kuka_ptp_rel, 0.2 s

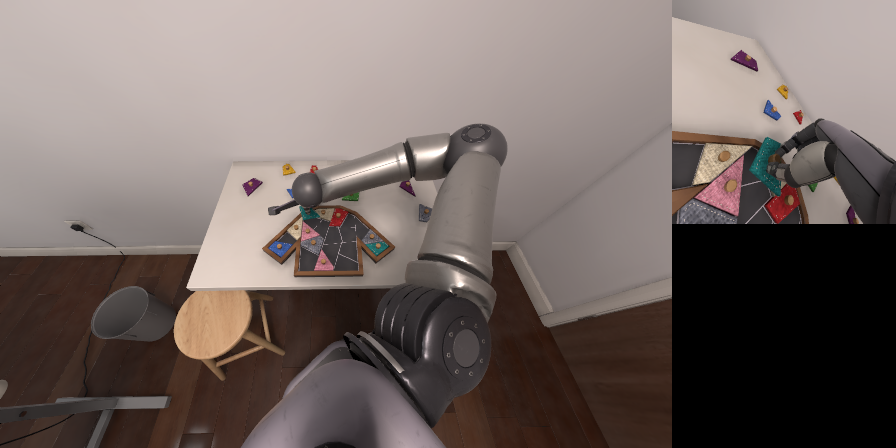R joints 124 66 42 124 -127 -69 97, 471 -247 88, 0 1 -100, 86 -51 -1, 3, tips 12 29 104, 13 51 105, 5 38 56, -8 35 50. Torso joints 720. Base. Head -40 55. Camera 105 -48 601, 43 -36 -82, -64 -77 0

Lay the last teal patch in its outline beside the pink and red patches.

PTP_REL {A1 -1.27, A2 -3.49, A3 1.30, A4 -0.85, A5 5.22, A6 -9.10, A7 14.06}
GRIP(0.3)
